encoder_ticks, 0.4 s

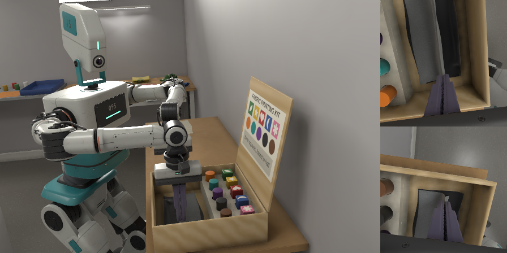R joints 102 42 -102 74 -81 89 92, 558 -294 80, 0 -1 -100, -87 -49 0, 2. L joints 100 -10 -95 63 -78 88 12, 456 -112 81, -1 0 -100, -87 -49 1, 2. Torso joints 268. Base. Camera 916 -1035 642, -37 87 -33, 93 37 -5
3212,2521,889,2891,1131,3060,3099,2,3186,1938,967,2768,1163,3054,2185,2,268,0,0,2048

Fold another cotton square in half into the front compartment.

3212,2567,852,2960,1128,3019,3117,5,3165,1929,952,2805,1149,3026,2228,0,266,0,0,2048
